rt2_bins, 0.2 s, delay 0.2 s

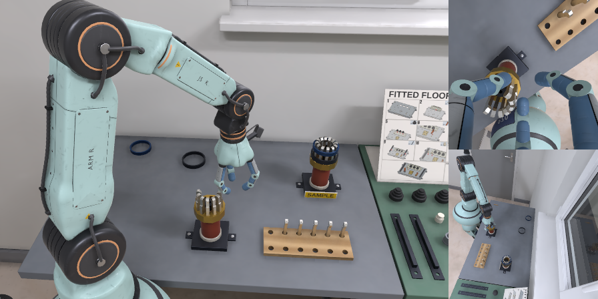R 265 -273 1066, 1 -4 -100, -95 -32 0, 37, tips 0 -27 147, 23 13 147, -23 13 147. Base. Camera -472 -295 1755, 78 5 -62, 6 -100 -1

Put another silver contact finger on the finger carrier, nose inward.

0 129 95 107 130 129 202 190 128 128 128 128 128 128 129 128 128 128 128 128
